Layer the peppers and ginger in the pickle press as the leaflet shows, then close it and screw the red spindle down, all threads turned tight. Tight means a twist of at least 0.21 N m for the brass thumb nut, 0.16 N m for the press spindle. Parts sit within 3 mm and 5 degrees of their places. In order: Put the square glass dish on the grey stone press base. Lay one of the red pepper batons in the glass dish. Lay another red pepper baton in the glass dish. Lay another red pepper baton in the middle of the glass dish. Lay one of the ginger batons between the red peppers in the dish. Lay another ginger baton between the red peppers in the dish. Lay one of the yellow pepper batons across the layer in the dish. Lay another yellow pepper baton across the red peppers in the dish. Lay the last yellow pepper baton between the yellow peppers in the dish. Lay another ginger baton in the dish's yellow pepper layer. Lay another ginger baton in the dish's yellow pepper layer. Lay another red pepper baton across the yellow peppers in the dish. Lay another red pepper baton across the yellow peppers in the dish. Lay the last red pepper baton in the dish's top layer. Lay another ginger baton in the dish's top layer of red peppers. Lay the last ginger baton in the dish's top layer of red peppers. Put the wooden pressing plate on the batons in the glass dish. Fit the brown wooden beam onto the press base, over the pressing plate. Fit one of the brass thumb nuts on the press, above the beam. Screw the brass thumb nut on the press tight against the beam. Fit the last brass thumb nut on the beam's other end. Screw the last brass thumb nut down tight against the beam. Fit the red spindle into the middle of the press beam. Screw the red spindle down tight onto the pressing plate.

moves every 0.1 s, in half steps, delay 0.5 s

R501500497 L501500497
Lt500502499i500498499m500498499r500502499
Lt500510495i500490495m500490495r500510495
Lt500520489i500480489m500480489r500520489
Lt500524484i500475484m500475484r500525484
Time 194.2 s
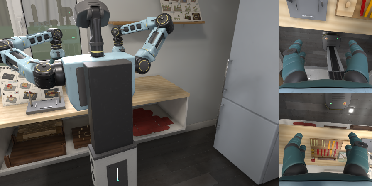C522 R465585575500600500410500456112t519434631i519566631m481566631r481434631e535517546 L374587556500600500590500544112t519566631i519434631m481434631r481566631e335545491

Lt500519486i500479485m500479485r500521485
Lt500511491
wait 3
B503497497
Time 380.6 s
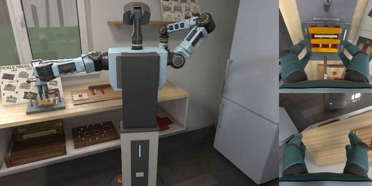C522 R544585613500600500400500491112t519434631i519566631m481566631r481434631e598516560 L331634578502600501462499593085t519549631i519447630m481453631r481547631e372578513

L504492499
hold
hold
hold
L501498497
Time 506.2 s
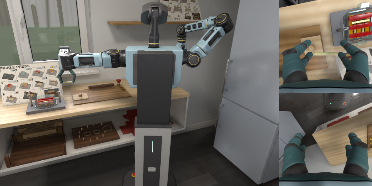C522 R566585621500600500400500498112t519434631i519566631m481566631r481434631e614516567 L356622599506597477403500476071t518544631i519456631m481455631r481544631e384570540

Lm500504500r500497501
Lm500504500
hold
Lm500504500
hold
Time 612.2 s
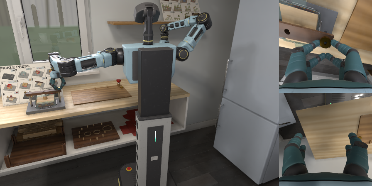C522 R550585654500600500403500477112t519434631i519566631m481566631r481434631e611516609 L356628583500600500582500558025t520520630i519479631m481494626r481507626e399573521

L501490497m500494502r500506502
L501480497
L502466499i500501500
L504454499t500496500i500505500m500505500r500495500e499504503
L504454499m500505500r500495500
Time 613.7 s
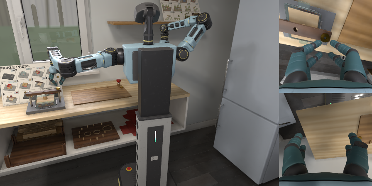C522 R550585654500600500403500477112t519434631i519566631m481566631r481434631e611516609 L356619583500600500582500557020t519519630i519483630m481484630r481516630e399573521

L501502497
hold
hold
hold
hold
hold
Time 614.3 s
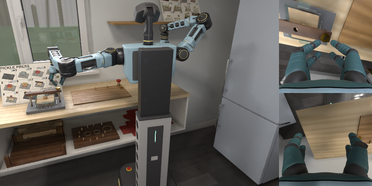C522 R550585654500600500403500477112t519434631i519566631m481566631r481434631e611516609 L355619584500600500582500557023t519520631i519480631m481481631r481519631e399573521

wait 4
L513498506
L527498518500498500500
L553498539500496500500
L577498558500494500500
L601498578500492500500e484502527
L615498589500492500500
L624500597502490499500
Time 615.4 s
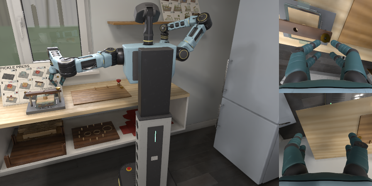C522 R550585654500600500403500477112t519434631i519566631m481566631r481434631e611516609 L356619584500600500582500557024t519520631i519480631m481480631r481519631e399573521

L627504600501490497500
L629510599501490497500
L629514599501490497500
L629518599502490499500
L629522599502490499500
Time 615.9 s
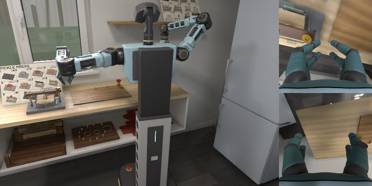C522 R550585654500600500403500477112t519434631i519566631m481566631r481434631e610515610 L371619596499600499580501561024t519520631i519480631m481480631r481519631e396572526

L629522599501490497500
L629524599501490497500
L630522601501490497500
L630524601504490499500
L630522601504490499500e517482653
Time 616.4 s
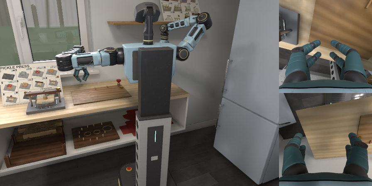C522 R550585654500600500403500477112t519434631i519566631m481566631r481434631e610515609 L395622616499600499575501566024t519520631i519480631m481480631r481520631e389568542

L629524599504490499500e529480653
L630522601502490499500e546482658
L627522600502490499500
L630522601502490499500
L628524602504490499500
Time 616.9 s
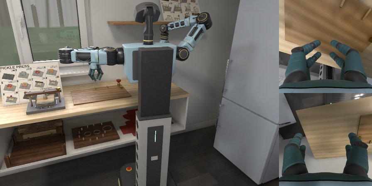C522 R550585654500600500403500477112t519434631i519566631m481566631r481434631e611515609 L418627635500600499571501570024t519520631i519480631m481480631r481520631e387565569

L624532597504490499500
L616544591504490499500
L592564570
L565582547
L536580526504498499500
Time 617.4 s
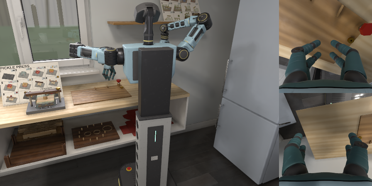C522 R550585654500600500403500477112t519434631i519566631m481566631r481434631e611516609 L442631654500600499566501575024t519520631i519480631m481480631r481520631e397563598

L517566511
L506542504
hold
hold
hold
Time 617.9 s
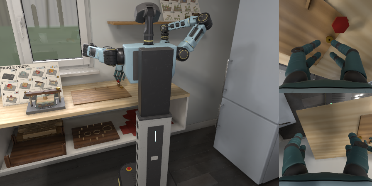C522 R550585654500600500403500477112t519434631i519566631m481566631r481434631e611516609 L460642668500600499563501578024t519520631i519480631m481480631r481520631e411569614

L499500498
hold
hold
hold
L497500499
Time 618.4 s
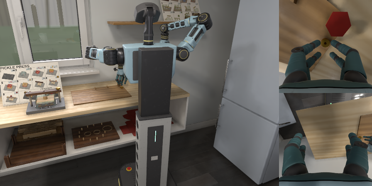C522 R550585654500600500403500477112t519434631i519566631m481566631r481434631e611516609 L462649670500600500562500578024t519520631i519480631m481480631r481520631e413571615

L497500497
hold
hold
hold
hold
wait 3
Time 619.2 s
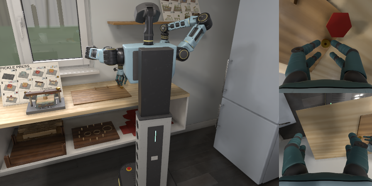C522 R550585654500600500403500477112t519434631i519566631m481566631r481434631e611516609 L461649670500600500562500578024t519520631i519480631m481480631r481520631e412572614

hold
hold
L499508498
L499518498
L499532498
L499542498
L499542498
L499536498
L499524498
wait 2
Lt500495500i500504500m500504500r500496500
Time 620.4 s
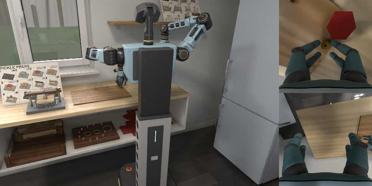C522 R550585654500600500403500477112t519434631i519566631m481566631r481434631e611516609 L461654670500600500562500578024t519520631i519480631m481480631r481520631e413574615

hold
Li500504500m500504500r500496500
Lt500495500i500504500m500504500r500496500
Lt500495500i500504500m500504500r500496500
Lt500495500i500504500m500504500r500496500
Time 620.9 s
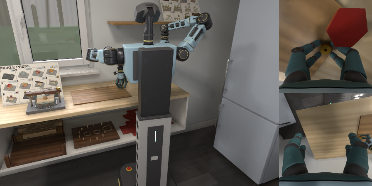C522 R550585654500600500403500477112t519434631i519566631m481566631r481434631e611516609 L461658670500600500562500578024t519520631i519480631m481480631r481520631e414576615

Lt500495500i500504500m500504500r500496500
Lt500495500i500504500m500504500r500496500
Lt500499500i500504500m500502500r500496500
Lt500501500i500500501m500499500r500496500
Lt500497499i500503499m500503499r500498499
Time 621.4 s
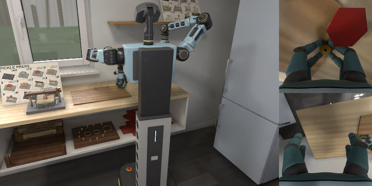C522 R550585654500600500403500477112t519434631i519566631m481566631r481434631e611516609 L461658670500600500562500578011t519513631i519486631m481486631r481514631e414576615

Lt500492497i500508496m500509496r500492496
Lt500488495i500514493m500516493r500487493
Lt500489495i500516492m500517492r500486493
L501500497i500513494m500515493r500487494
Lm500511495
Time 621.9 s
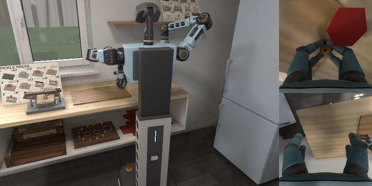C522 R550585654500600500403500477112t519434631i519566631m481566631r481434631e611516609 L461658670500600500562500578006t519511631i519489631m481488631r481510631e414576615

hold
hold
hold
L499486498
L499470498
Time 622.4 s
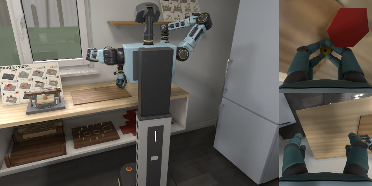C522 R550585654500600500403500477112t519434631i519566631m481566631r481434631e611516609 L461658670500600500562500578000t519505629i519493629m481494629r481506629e414576615

L499442498e494468500
L497416499500498500500
L492396496500492500500
L484390495500484500500
L463400490500464500500
L440420485498442501500
L420442481498422501500
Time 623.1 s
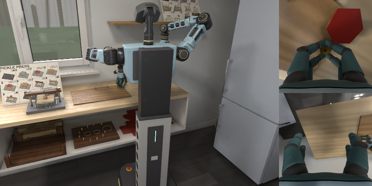C522 R550585654500600500403500477112t519434631i519566631m481566631r481434631e611516609 L461655670500600500562500578000t519505629i519493629m481494629r481506629e413574615

L410460478498412501500
L406470477500408500500
L403476476498406501500
L404476478498406501500
L404476478498406501500e465488448
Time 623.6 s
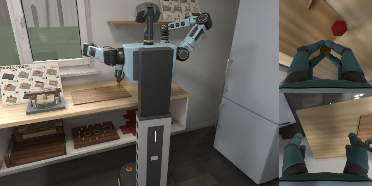C522 R550585654500600500403500477112t519434631i519566631m481566631r481434631e611516609 L456635668500600501546499589000t519505629i519493629m481494629r481506629e406564609

L406478477500406500500
L406478477500406500500
L406478477501406502500
L406478477498406501500
L406478477498406501500
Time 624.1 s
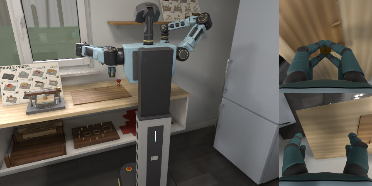C522 R550585654500600500403500477112t519434631i519566631m481566631r481434631e611516609 L438630665500600500488500599000t519505629i519493629m481494629r481506629e398563599

L406478477498406501500
L406478477500406500500
L406476477501406502500
L409478476501410502500e488494466
L416480478499416503500
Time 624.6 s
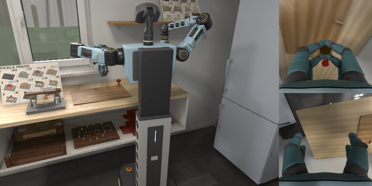C522 R550585654500600500403500477112t519434631i519566631m481566631r481434631e611516609 L420626661500600500432500574000t519505629i519493629m481494629r481506629e392562588

L433484483498432501500
L451488487498450501500
L472492493
L486494496501486502500
L497496497
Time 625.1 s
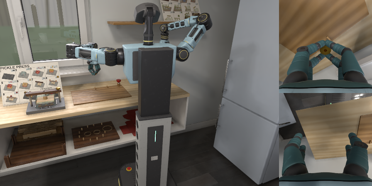C522 R550585654500600500403500477112t519434631i519566631m481566631r481434631e611516609 L402622657500600500402500521000t519505629i519493629m481494629r481506629e389561581

hold
hold
hold
hold
hold
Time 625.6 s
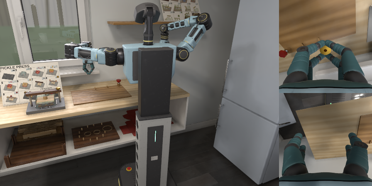C522 R550585654500600500403500477112t519434631i519566631m481566631r481434631e611516609 L394620655500600499400500494000t519505629i519493629m481494629r481506629e389561579

L504498499
hold
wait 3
B500503503
B501510510
B502522521
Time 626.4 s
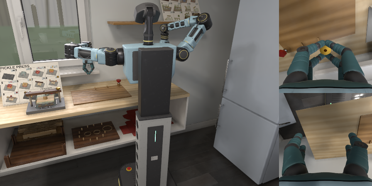C522 R550585654500600500403500477112t519434631i519566631m481566631r481434631e611516609 L394620655500600500400500494000t519505629i519493629m481494629r481506629e389561579

B503534532
B504545542
B505553550
B505559555
B504562558
B504563559
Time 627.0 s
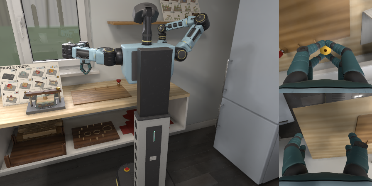C522 R539585655499600500404499472112t519434631i519566631m481566631r481434631e600516613 L383619648499600499401499489000t519505629i519493629m481494629r481506629e380561571

B504561558
B504557554
B503550548
L507496502500500500500 B503541540
B503530530
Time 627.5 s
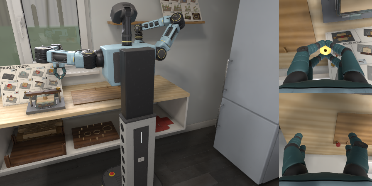C522 R489585651500600500411500454112t519434631i519566631m481566631r481434631e559516622 L337620614500600499405500470000t519505629i519493629m481494629r481506629e351561538

B502519518
hold
hold
hold
hold
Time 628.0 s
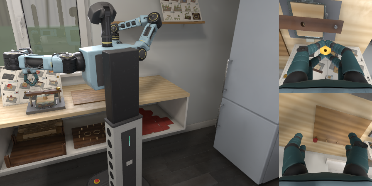C522 R450584640501600500419501441112t519434631i519566631m481566631r481434631e525516624 L306620580500600500411500455000t519505629i519493629m481494629r481506629e332561508

hold
hold
hold
hold
hold
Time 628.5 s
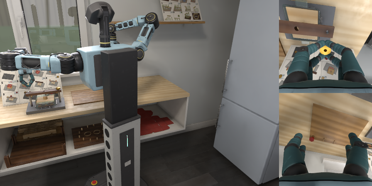C522 R449585640500600500420500440112t519434631i519566631m481566631r481434631e522516623 L306620578500600500411500454000t519505629i519493629m481494629r481506629e331561506

hold
L504498499
L506500492
L511504482
L519510464
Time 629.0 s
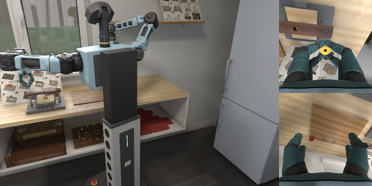C522 R448585639500600500420500440112t519434631i519566631m481566631r481434631e522516623 L305620578500600500411500454000t519505629i519493629m481494629r481506629e331561506

L524514452
L522522454
L517526464
L510528480
L505526490
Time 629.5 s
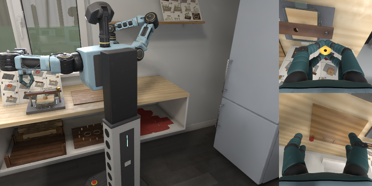C522 R448585640500600500420500440112t519434631i519566631m481566631r481434631e522516623 L306621576500600500411500454000t519505629i519493629m481494629r481506629e331562503

L503522497
L504518499
hold
hold
L504500499
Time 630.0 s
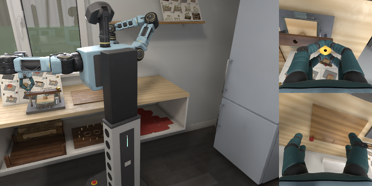C522 R448585639500600500420500440112t519434631i519566631m481566631r481434631e522516623 L309625570500600500411500454000t519505629i519493629m481494629r481506629e333563497

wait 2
L504500499502544499500
L504500499502588499500
L504500499500624500500
L504500499500642500500
L504500499500648500500e501498502
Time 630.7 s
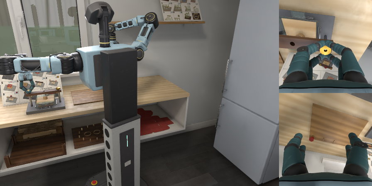C522 R448585640500600500420500440112t519434631i519566631m481566631r481434631e522516623 L309628570500600500411500454000t519505629i519493629m481494629r481507629e333564497

L504500499500652500500
L504500499500652500500
L504500499500652500500
L504500499500652500500
L504500499500652500500
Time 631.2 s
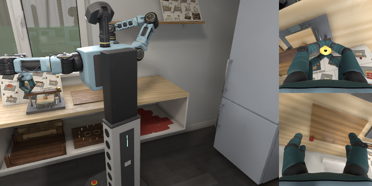C522 R448585640500600500420500440112t519434631i519566631m481566631r481434631e522516623 L309628570500600500401500512000t519505629i519493629m481494629r481507629e333565497

L504500499500652500500e501496502
L504500499500652500500
L504498499500652500500
L504498499502652499500
L504498499502652499500
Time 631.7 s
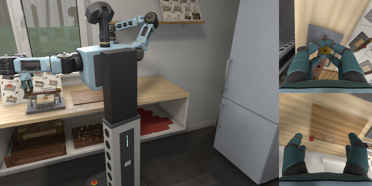C522 R448585640500600500420500440112t519434631i519566631m481566631r481434631e522516623 L309628570501600500455500589000t519505629i519493629m481494629r481507629e333565497

L504500499502652499500
L504498499500650500500
L504498499500650500500e501496504
L504498499500650500500
L504498499500652500500
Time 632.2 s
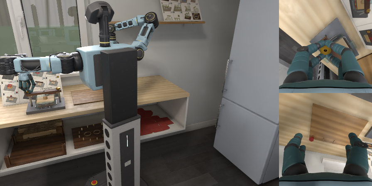C522 R448585640500600500420500440112t519434631i519566631m481566631r481434631e522516623 L309628570500600500549500587000t519505629i519493629m481494629r481507629e333565497

L504498499500652500500
L504498499500650500500
L504498499500650500500
L504498499500644500500
L504498499500608500500
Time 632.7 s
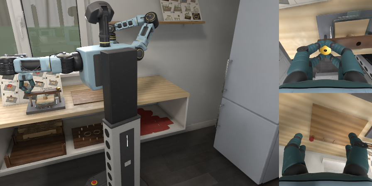C522 R448585640500600500420500440112t519434631i519566631m481566631r481434631e522515623 L309628570500600500600500507000t519505629i519493629m481494629r481506629e333565497

hold
hold
L504498499500510500500
hold
hold
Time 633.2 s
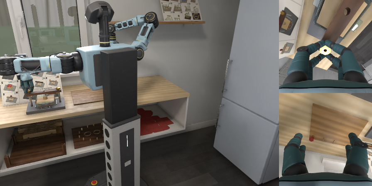C522 R448585640500600500420500440112t519434631i519566631m481566631r481434631e522515623 L309628570500600500563500422000t519505629i519493629m481494629r481506629e333565497

hold
Lt499494497
Lt499498499i500506497m500505497r500494497
Lt499507501i500497500m500496500r500504500
Lt499513502i500490502m500489502r500511502
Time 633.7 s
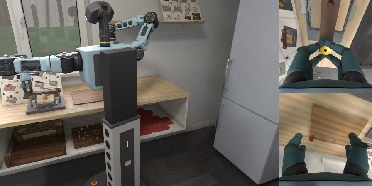C522 R448585640500600500420500440112t519434631i519566631m481566631r481434631e522515623 L309628570500600500546500411000t519505629i519493629m481494629r481506629e333565497

Lt499514502i500489502m500488502r500512502
Lt500512501i500489502m500487502r500512502
Lt500504500i500494500m500490501r500505500
Li500498500m500497500r500502500
L502500499500492500500t500498500m500501500
Re498502501 L502500499500454500500i500501500r500499500e499492503
L502498499500410500500
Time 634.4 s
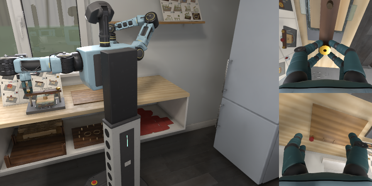C522 R448585639500600500420500440112t519434631i519566631m481566631r481434631e522515624 L309628569500600500546500411019t518519631i519483631m481483631r481517631e333565497

L502498499500374500500
L502498499501354502500m500501500
L502498499501348502500
L502498499501344502500
L502498499500344500500
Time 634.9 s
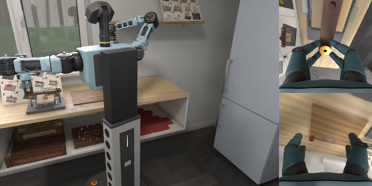C522 R448585640500600500420500440112t519434631i519566631m481566631r481434631e522516623 L309628570500600500561500421021t518519631i519481631m481481631r481519631e333565497

L504498499500342500500e501496504
L502498499500344500500
L502498499500342500500
L502500499500344500500
L502498499500342500500
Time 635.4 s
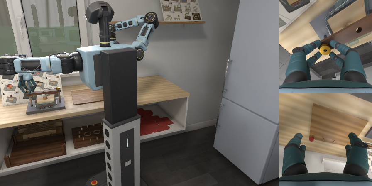C522 R448585640500600500420500440112t519434631i519566631m481566631r481434631e522516623 L309628570500600500600500495021t518518631i519482631m481482631r481518631e333565497

L504498499501344502500
L503498497500344500500e501496502
L504500499500344500500
L502498499500342500500
L502500499500342500500
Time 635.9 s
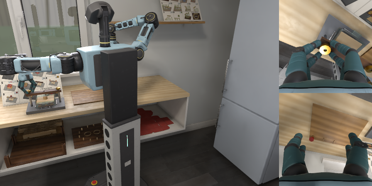C522 R448585640500600500420500440112t519434631i519566631m481566631r481434631e522516623 L309628570501600500547500588021t518518631i519482631m481482631r481518631e333565497

L502498499498342501500
L502498499500344500500
L502498499500344500500
Re498502501 L502498499500344500500e499496503
L504500499500342500500
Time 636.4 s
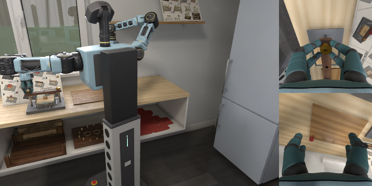C522 R448585640500600500420500440112t519434631i519566631m481566631r481434631e522515624 L309628570501600500459500591021t518518631i519482631m481482631r481518631e333564497

L502498499500342500500
L502498499500342500500
L502498499500344500500
L502498499500344500500
L504500499500344500500e501496504
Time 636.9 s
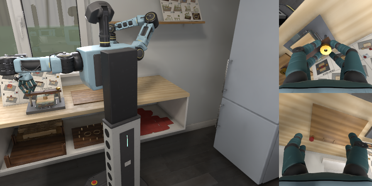C522 R448585640500600500420500440112t519434631i519566631m481566631r481434631e522516624 L309628570500600500400500502021t518518631i519482631m481482631r481518631e333565497

L502498499500350500500
L502498499500388500500
hold
L501498497500470500500
Lt500495500i500505500m500505500r500495500
